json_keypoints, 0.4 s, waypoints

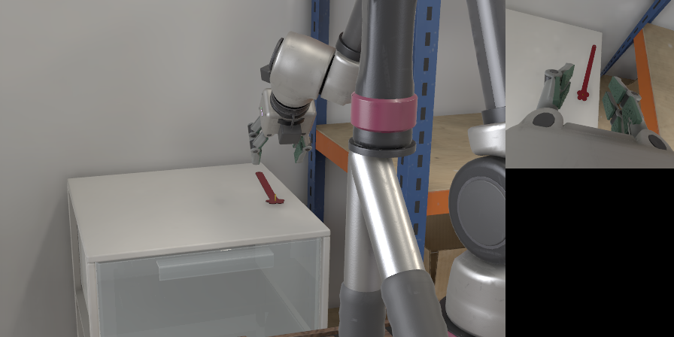R 777 54 105, 70 -8 -71, -13 -99 -1, 62. Camera -543 482 503, 92 -27 -30, -28 -96 0
{"arm": {"points": [692.8, 64.2, 190.4, 782.0, 94.6, 105.5, 771.7, 13.4, 105.1]}}

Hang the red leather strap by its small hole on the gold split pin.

{"arm": {"points": [677.6, 66.2, 200.3, 767.0, 96.2, 115.6, 756.5, 15.0, 115.3]}}
